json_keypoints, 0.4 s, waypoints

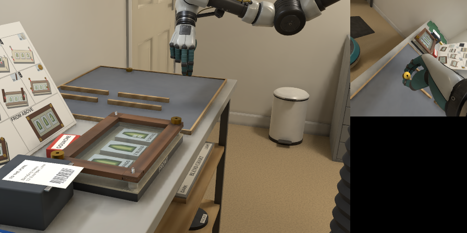R 530 -416 106, 0 0 -100, 44 90 0, 18, tips 15 30 125, 24 63 126, 6 62 125, -10 43 56, -22 42 51. Base. Camera 1017 771 434, -33 -87 -35, -94 34 3
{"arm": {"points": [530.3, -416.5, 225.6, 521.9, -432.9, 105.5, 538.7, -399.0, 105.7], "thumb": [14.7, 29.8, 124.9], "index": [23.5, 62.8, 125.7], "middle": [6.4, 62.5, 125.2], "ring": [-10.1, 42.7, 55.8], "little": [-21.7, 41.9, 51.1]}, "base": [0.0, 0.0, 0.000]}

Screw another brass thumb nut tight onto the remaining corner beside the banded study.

{"arm": {"points": [532.7, -416.3, 224.7, 527.3, -426.4, 104.7, 537.6, -405.5, 104.8], "thumb": [16.7, 42.6, 121.7], "index": [22.1, 53.8, 123.0], "middle": [6.3, 58.7, 123.6], "ring": [-10.2, 42.8, 55.6], "little": [-21.2, 41.5, 51.4]}, "base": [70.1, 37.5, 0.209]}
